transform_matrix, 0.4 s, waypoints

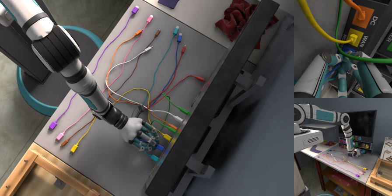R 731 -147 35, 94 -1 -34, 27 -60 76, 3, tips 0 -12 146, 11 -6 145, 3 4 143, -8 8 146, -12 -4 145. Base. Camera 749 -244 1274, -11 19 -98, 85 53 1
matrix: 0.215 0.268 0.939 0.731 0.802 -0.597 -0.014 -0.147 0.557 0.757 -0.343 0.035; gripper: 0.003; thumb: 0.000 -0.012 0.146; index: 0.011 -0.006 0.145; middle: 0.003 0.004 0.143; ring: -0.008 0.008 0.146; little: -0.012 -0.004 0.145
base: 0.000 0.000 0.000

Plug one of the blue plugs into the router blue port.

matrix: 0.209 0.260 0.943 0.753 0.805 -0.593 -0.014 -0.146 0.556 0.762 -0.333 0.041; gripper: 0.000; thumb: 0.000 -0.003 0.141; index: -0.002 0.000 0.137; middle: -0.002 -0.002 0.138; ring: 0.002 -0.002 0.138; little: -0.001 -0.001 0.138
